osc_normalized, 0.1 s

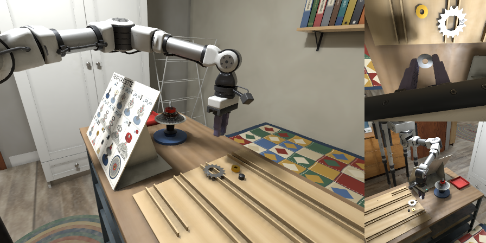R 785 -183 120, 0 1 -100, -99 -17 0, 27. Base. Camera 345 -548 377, 56 74 -38, 80 -60 3

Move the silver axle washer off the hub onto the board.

[0.008, -0.058, -0.126, 0.001, 0.000, -0.015, 1.00, 0.000, 0.000, 0.000]
